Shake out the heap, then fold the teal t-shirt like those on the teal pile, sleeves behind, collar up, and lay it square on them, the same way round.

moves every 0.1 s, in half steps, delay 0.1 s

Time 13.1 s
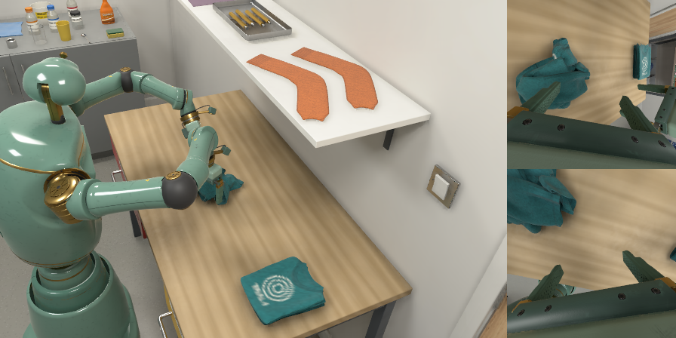C539 R469751530500600500579500438110e460685459 L465748576538581455506449414110e385708644

L447512534531508528500e508464493
L452506537530506527500e506468493
L457500537529506523500e506472493
L462496535525506520500
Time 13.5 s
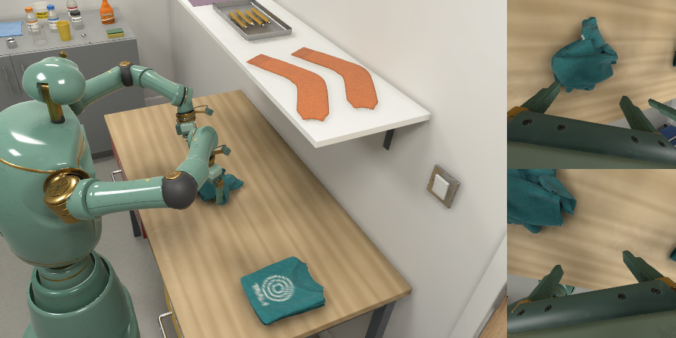C539 R469751530500600500579500438110e460685459 L454751584518595474509472404110e386701643

L469494530524506516500
L473492528521504513500
L477492524518504512500e502484495
L480492521515504509500e504488494
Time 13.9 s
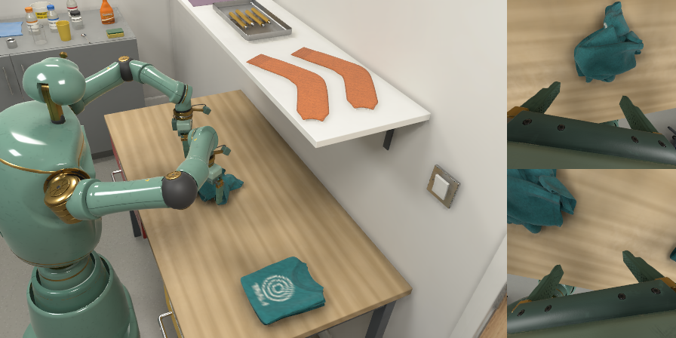C539 R469751530500600500579500438110e460685459 L447750591506599490508490401110e387695642

L485494517512502508500e501492497
L490494513509502505500
L494496507
L496498502503500501500
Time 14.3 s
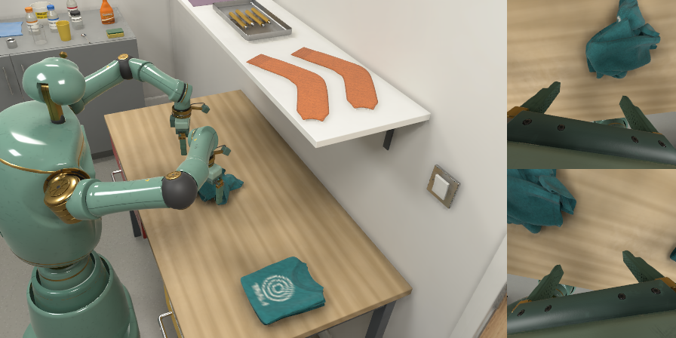C539 R469751530500600500579500438110e460685459 L444749595501600499507499400110e387693641

hold
hold
R501502508500514500495 L491494510497508497500
R503504518500528500489 L483490522495516493500
